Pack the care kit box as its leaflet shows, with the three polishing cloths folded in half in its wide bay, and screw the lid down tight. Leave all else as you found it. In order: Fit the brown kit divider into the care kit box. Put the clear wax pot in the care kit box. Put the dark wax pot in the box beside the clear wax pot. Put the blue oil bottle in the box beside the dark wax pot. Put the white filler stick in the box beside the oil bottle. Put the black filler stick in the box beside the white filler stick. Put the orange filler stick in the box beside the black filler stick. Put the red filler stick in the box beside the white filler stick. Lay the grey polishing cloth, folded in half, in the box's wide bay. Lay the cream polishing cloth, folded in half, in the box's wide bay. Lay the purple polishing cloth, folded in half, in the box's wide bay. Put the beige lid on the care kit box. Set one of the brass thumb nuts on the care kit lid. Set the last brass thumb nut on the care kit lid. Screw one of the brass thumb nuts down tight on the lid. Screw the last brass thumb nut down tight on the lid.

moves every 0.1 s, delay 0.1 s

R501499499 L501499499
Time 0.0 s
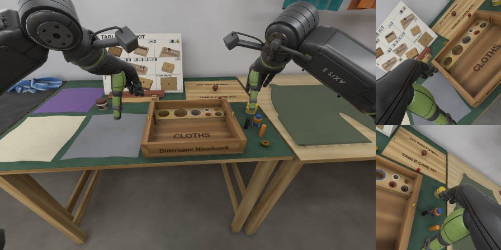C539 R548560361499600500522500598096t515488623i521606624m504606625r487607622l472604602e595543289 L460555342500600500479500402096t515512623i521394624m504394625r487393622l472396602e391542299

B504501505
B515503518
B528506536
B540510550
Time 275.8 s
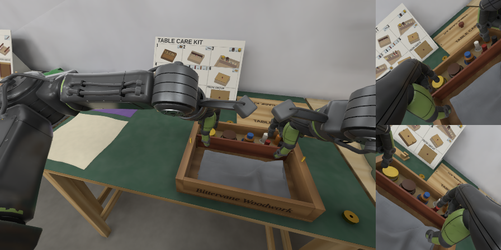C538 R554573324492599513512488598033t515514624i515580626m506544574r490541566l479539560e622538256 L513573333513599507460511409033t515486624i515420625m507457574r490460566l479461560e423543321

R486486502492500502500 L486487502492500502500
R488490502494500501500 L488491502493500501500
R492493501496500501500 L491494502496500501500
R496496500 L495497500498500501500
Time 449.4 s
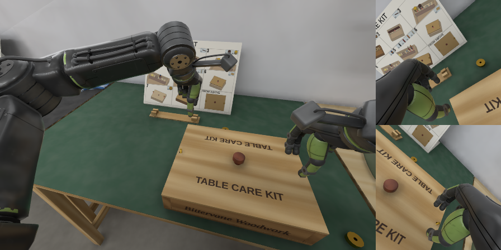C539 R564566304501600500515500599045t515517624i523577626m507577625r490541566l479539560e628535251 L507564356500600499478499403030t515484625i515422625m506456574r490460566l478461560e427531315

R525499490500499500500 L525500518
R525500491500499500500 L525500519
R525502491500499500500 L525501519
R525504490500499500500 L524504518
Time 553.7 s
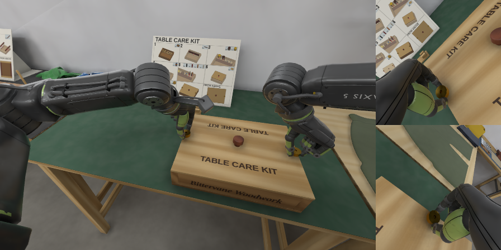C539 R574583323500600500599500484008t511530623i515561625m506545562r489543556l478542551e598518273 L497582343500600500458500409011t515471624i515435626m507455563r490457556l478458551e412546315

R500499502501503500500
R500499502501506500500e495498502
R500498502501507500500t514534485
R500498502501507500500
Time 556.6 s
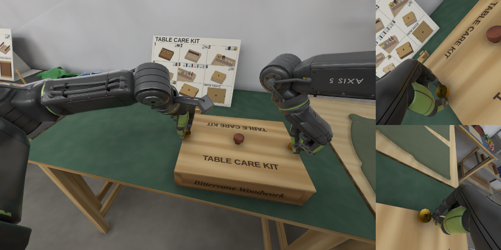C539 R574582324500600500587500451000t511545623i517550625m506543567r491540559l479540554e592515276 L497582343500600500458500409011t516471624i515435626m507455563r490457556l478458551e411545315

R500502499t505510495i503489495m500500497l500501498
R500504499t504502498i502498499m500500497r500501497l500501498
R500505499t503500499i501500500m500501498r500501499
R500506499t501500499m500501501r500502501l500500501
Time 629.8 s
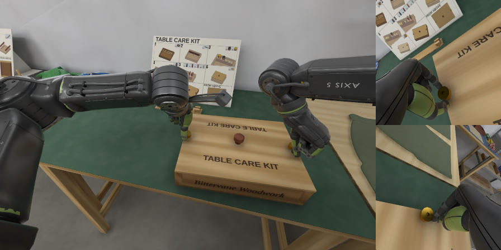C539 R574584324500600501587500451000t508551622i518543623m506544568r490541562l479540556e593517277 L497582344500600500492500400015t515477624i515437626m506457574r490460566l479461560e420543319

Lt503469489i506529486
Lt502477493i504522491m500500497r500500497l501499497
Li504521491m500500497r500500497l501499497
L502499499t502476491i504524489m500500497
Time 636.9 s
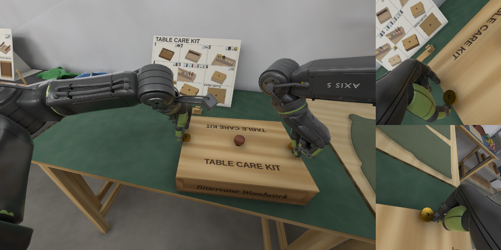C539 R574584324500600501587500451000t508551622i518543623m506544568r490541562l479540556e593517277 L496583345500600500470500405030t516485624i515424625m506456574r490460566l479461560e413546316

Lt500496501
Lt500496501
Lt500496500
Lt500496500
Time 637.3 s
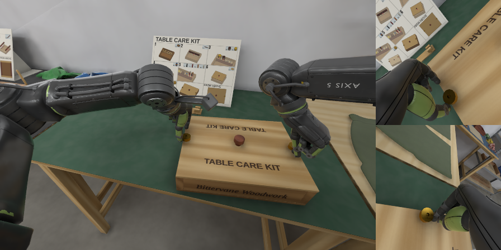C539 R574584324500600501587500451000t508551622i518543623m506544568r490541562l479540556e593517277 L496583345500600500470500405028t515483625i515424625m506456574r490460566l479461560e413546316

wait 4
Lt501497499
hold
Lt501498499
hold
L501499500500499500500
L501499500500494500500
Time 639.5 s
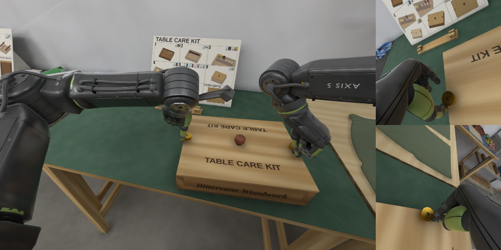C539 R575584324501600501587500451000t508552621i518544623m506544568r490541562l479540556e593517277 L495583345499600500520501402026t509481624i515424625m506456574r490460566l479461560e425540320

L505499499t515500500
hold
Lt511497500
Lt503498500i500504500
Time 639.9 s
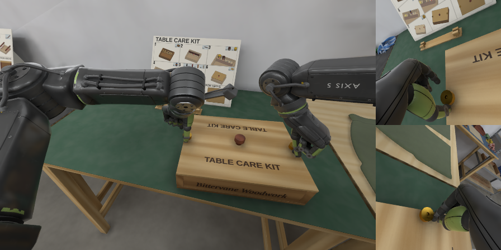C539 R574584324500600501587500451000t508552621i518544623m506544568r490541562l479540556e593517277 L496583344499600500525501403030t517485624i515424625m506456574r490460566l479461560e427537320

L501499501t498498500
L500499500t494499500i500504500
Lt495499500i500504500
hold
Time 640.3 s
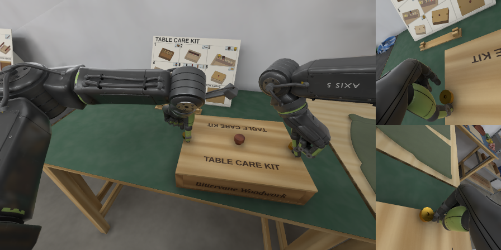C539 R574584324500600501587500451000t508551622i518544623m506544568r490541562l479540556e593517277 L496583345499600500526501403029t519486625i515428625m507456574r490460566l479461560e427537320

Li499504500
Li499504500
Li500504500
Li500505500
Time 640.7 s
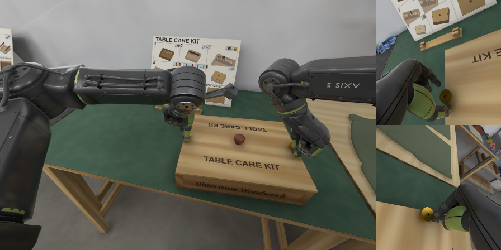C539 R574584324500600501587500451000t508551622i518544623m506544568r490541562l479540556e593517277 L496583345499600500526501403027t516486625i515432625m507456574r490460566l479461560e427537320

Li500505500
Li500504500
Li501505500
Li501505500
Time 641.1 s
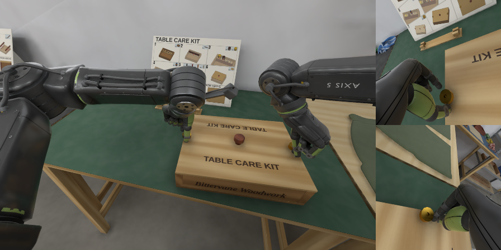C539 R574584324500600501587500451000t508551622i518544623m506544568r490541562l479540556e593517277 L496583344499600500526501403024t516486625i515437625m507456574r490460566l479461560e427537320

Li501505500
Li500505500
Li500505500
Li500505500
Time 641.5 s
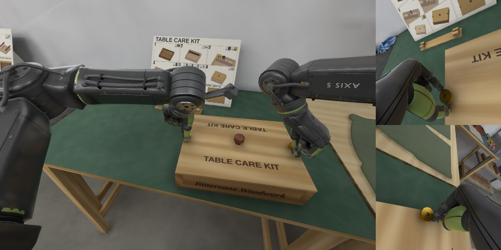C539 R574584324500600501587500451000t508551622i518544623m506544568r490541562l479540556e593517277 L496583344499600500526501403021t515485625i516443626m507456574r490460566l479461560e427537320

Li501505500
Lt500486498i501509496m500500499r500500499l500500499
Lt501473495i504521490m500500497r500500497l500500497
Lt502469492i505524487l501500497
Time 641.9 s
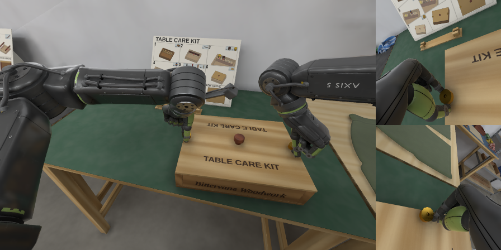C539 R574584324500600501587500451000t508551622i518544623m506544568r490541562l479540556e593517277 L496583345499600500526501403017t515484625i516447626m507456574r490460566l479461559e427537320

Lt503477495i504519491m500500497r500500497
Lt505475493i505523489m500500497r500500497l501499498
Lt505472492i505526487m500500497l500500498
Lt506469490i506529484m500500497r500500497l500500498
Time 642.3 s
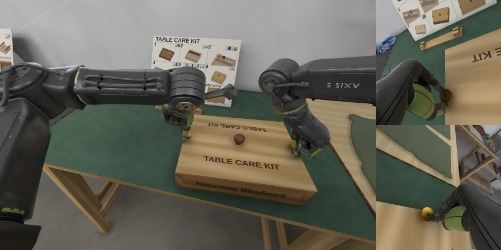C539 R574584324500600501587500451000t508551622i518544623m506544568r490541562l479540556e593517277 L496583344499600500526501403011t512478624i517448625m507456571r491460562l479461556e427537320

Lt507466488i507532481m500500497r500500497l500500498
L501499499t508465487i507533479m500500497l500499498
Li507533480m500500497r499499498l500499498
Lm500500497l500499498
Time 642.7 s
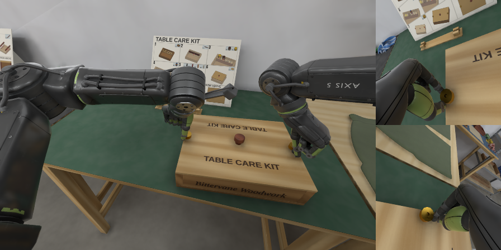C539 R574584324500600501587500451000t508551622i518544623m506544568r490541562l479540556e593517277 L496583345499600501526501403008t509476623i517449625m507456567r491460559l479460554e427537320

Lt510475490i507532480r500499498
L502497497t508483493m500499498r500499499
Lt508482493l500499499
L502498498t506505506i498491503m500501511r500501509l500502508
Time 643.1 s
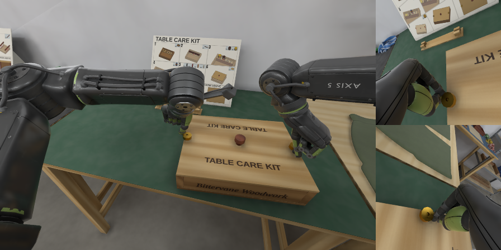C539 R574584324501600501587500451000t508552621i518544623m506544569r490541562l479540556e593516276 L495583345499600500526501403000t509457619i518458622m507456564r490459557l479459552e426537319

L501499499500500500500
Lt506505506i498489504
R499505499 Lt507501503
Lt507500501i500501500m500499500
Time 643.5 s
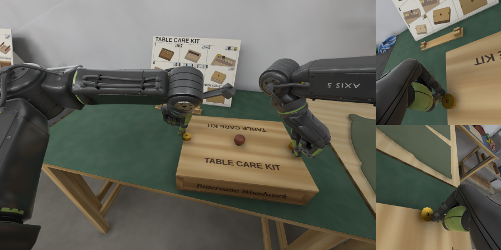C539 R574584324500600501587500451000t508551621i518544623m506544569r490541562l479540556e593517277 L495583345499600501526501403000t508456622i517454624m507457574r490460565l478461559e426537319

Lt509486495i503516493m500500498r500499498l501499498
Lt508489497i502512495m500500497r500500498l501500498
Lt508495499i501504498r500500498l501500498
Lt507511502i498485503m499500500r500501500l500501500
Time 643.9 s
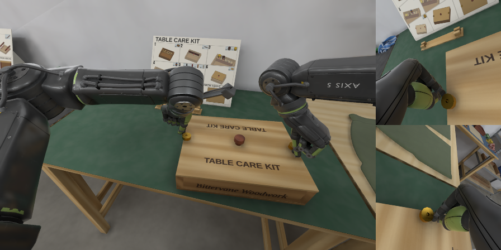C539 R574584324500600501587500451000t508551622i518544623m506544569r490541562l479540556e593517277 L495583345499600500526501403000t508453622i518456623m507457572r490460564l479461558e426537320

Lt506523503i497474503m500500502r500500502l500500502
Lt506525503i497470502
Lt506525502
Lt506525502
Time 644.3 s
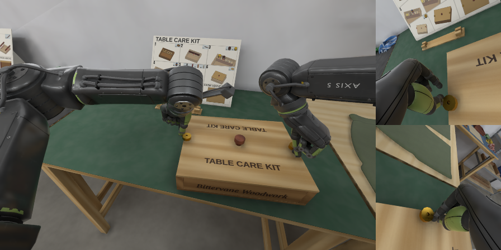C539 R574584324500600501587500451000t508552621i518544623m506544569r490541562l479540556e593517277 L494583346499600501527501404005t510464623i516431626m507457574r490460566l479461559e426537319

Lt507525501
Lt509526501
Lt510526501
Lt511526502
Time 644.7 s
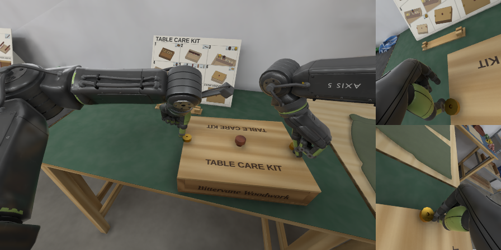C539 R575584324501600501587500451000t508552621i518544623m506544569r490541562l479540556e593516276 L494583346499600501527501404017t511473622i515425626m507457574r490460566l479461560e426537319

Lt512526502
Lt513525501
Rt507492503i499507502m500499502r500500501 Lt514525501
R499506499t507491503m500499504r500499502l500499502 Lt515524500
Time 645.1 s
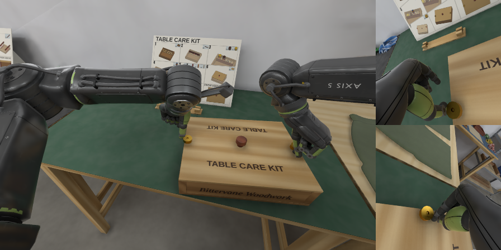C539 R574582325501600501587500451000t508552621i518544623m506544569r490541562l479540556e593515277 L493581346499600501527501404024t512480623i515425626m507457574r490460566l479461560e425536319

Rt507492503r500499503 Lt514523500
Rm500500504l500499502 Lt515521499
Rm500500503
Lt514518499
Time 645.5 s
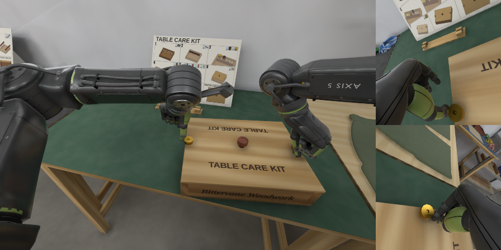C539 R574582325501600501587500451000t508550621i518545623m506544572r490540565l478539558e593515277 L493581346499600501527501404029t513485624i515425626m507457574r490460566l479461560e425536319

Rr500500501l501500501
Lt513514500
Lt513512500
Lt512510500
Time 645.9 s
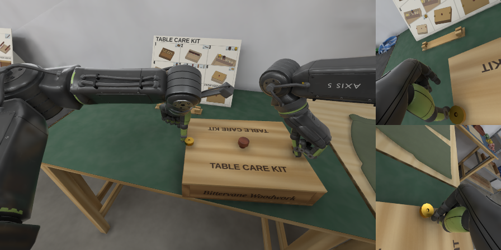C539 R574582325501600501587500451000t508550621i518545623m506544573r490540566l479539559e593515278 L493581346499600500526501404033t513489625i515425626m507457574r490460566l479461560e425536319

Lt512508499
Lt513506499
Lt513504500
Lt513503500
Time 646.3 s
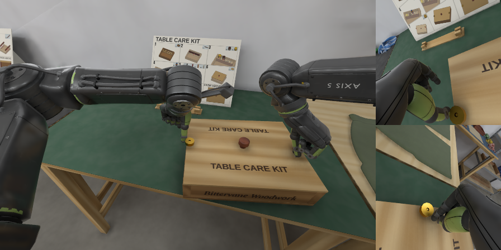C539 R575584324501600501587500451000t508550621i518545623m506544573r490540566l479539560e593517277 L494583346499600500526501403033t514489624i515425626m507457574r490460566l479461560e426537319

Lt513501500
Lt512500500
Lt512499500
L504500499501504500500t511498500
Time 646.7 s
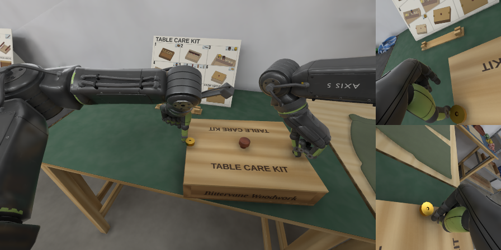C539 R575584324501600501587500451000t508550621i518545623m506544573r490540566l479539560e593517277 L494583345499600500525500403032t515488624i515425626m507457574r490460566l479461560e426537319

L504500499500510500500t511497500
L503500500500513500500t510497500
L502500500500514500500t508497500
L502500499500515500500t506497500
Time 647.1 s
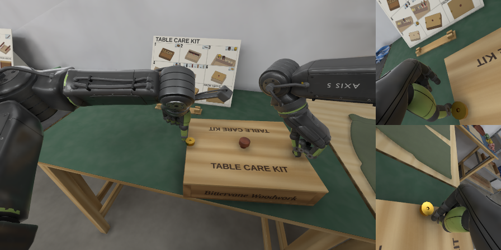C539 R574584324501600501587500451000t508550621i518545623m506544573r490540566l479539560e593517277 L495583345499600500510500400029t520485624i515425626m507457574r490460566l479461560e422538319

L501500499500515500500t503497500
L500499500500515500500t501498500
L500499500500515500500t499498500
L500499500500515500500t493499500
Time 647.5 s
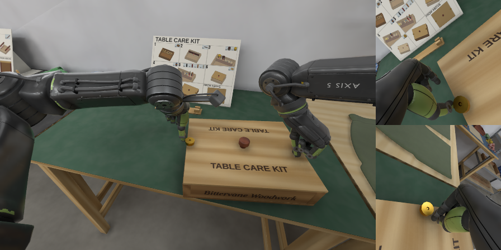C539 R574584324500600501587500451000t508550621i518545623m506544573r490540566l479539560e593517277 L495583345499600500486500401026t524482624i515425626m507457574r490460566l479461560e417540317

Rm500500501 L500500500500515500500t492500500
L500500500500515500500e488501494
L500499500500514500500
L500498500500510500500
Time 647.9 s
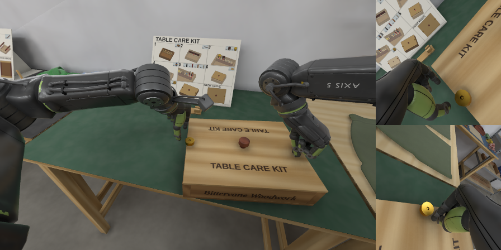C539 R574584324500600501587500451000t508550621i518545623m506544573r490540566l479539560e593517277 L495583345499600500464500407025t516481624i515425626m507457574r490460566l479461560e411542315

Lt499501500
hold
L501500499
Lt500498500i500503500
Lt500495500i500505500
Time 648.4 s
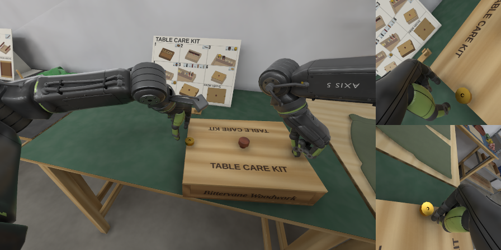C539 R574584324500600501587500451000t508550621i518545623m506544574r490540566l479539560e593517277 L495583345499600500458500409026t515482624i515425626m507457574r490460566l479461560e410543314

Li500506500
Lt500495500i500506500
Lt500496500i500506500
Lt500496500i500506500
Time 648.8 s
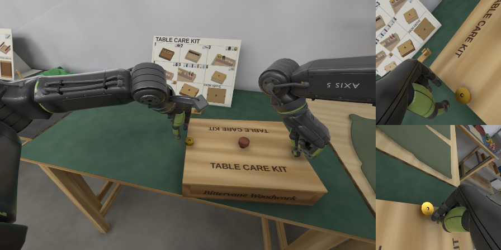C539 R574584324500600501587500451000t508550621i518545623m506544574r490540566l479539560e593517277 L495583345499600500458500409018t515477624i515432626m507457574r490460566l479461560e410543314

Lt500496500i500506500
Lt499496500i500506500
Lt499495500i500506500
Lt500495500i501506500
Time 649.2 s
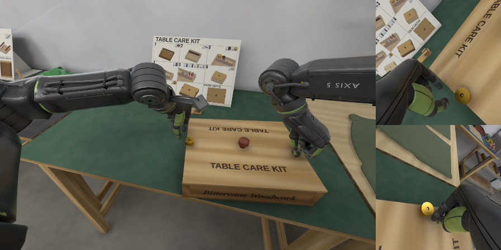C539 R574584324500600501587500451000t508550621i518545623m506544574r490540566l479539560e593517277 L495583345499600500458500409009t515472624i515439626m507457574r490460566l479461560e410543314

Lt500495500i501506500
Lt500495500i501506500
Lt500495500i501506499
Lt500495500
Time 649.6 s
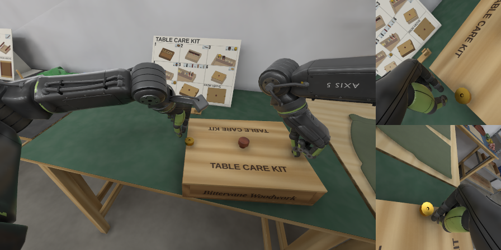C539 R574584324500600501587500451000t508550621i518544623m506544574r490540566l479539560e593517277 L495583345499600500458500409000t515466625i516446626m507457574r490460566l479461560e410543314

Lt500495500
Lt500495500
Lt500494500
Lt500494498i500504499
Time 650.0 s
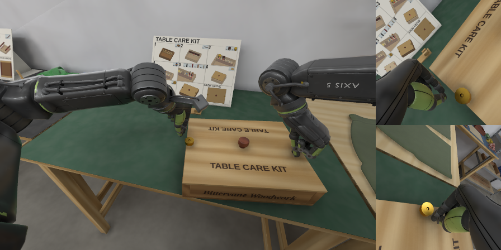C539 R574584324500600501587500451000t508550621i518544623m506544574r490540566l479539560e593517277 L495583345499600500458500409000t515461625i517448625m507457574r490460566l479461560e410543314

Lt502483493i503517493m500500498r500500498l500500498
Lt504471486i506529485m500500497r500500497
Lt505465481i507535479m500500497l501500497
Lm500500497r500500497l501499497
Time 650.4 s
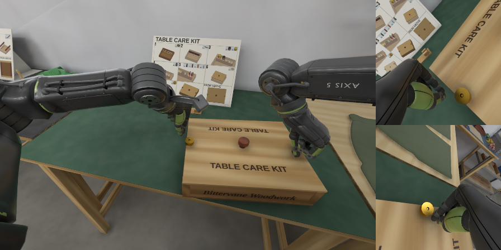C539 R574584324500600501587500451000t508550621i518544623m506544574r490540566l479539560e593517277 L495583345499600500458500409000t514458624i517450625m507457572r490460564l479461558e410543314

Lm500500497r500500497
Lm500500497r500500497l500500498
Lm500500497r500500497l500500498
Lm500500497l500500498
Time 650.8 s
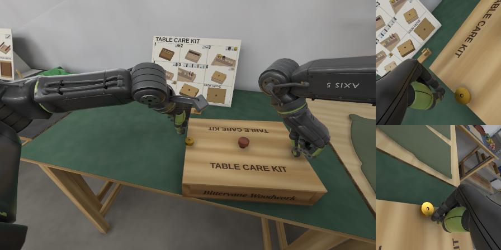C539 R574584324500600501587500451000t508550621i518544623m506544574r490540566l479539560e593517277 L495583345499600500458500409000t511457623i518452625m507457568r490460560l479460555e410543314

Lm500500497r500499497l500499498
Lm500500497l500499498
Lm500499498l500499498
Lm500499498r499499499
Lm500499499l500499499
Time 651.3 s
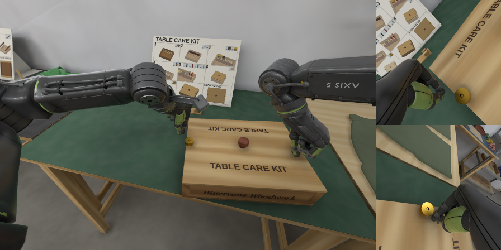C539 R574584324500600501587500451000t508550621i518544623m506544574r490540566l479539560e593517277 L495583345499600500458500409000t510457623i518452625m507456564r490459557l479459552e410543314

Lm500499499r499499499
Lr500499499
Lr500498499
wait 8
L501499500500502500500
L501499500500504500500
L501499499500504500500
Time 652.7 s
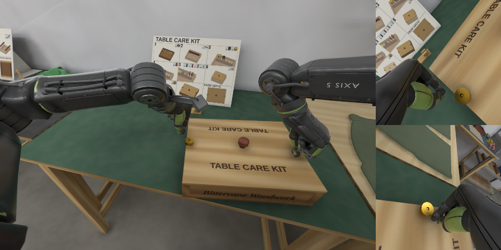C539 R574584324500600501587500451000t508550621i518544623m506544574r490540566l479539560e593517277 L495583345499600500456500410000t510457623i518452625m507455563r490457556l478458551e409543314

L501499499500504500500
L500499499500504500500
L500499500500503500500
L501499500500504500500
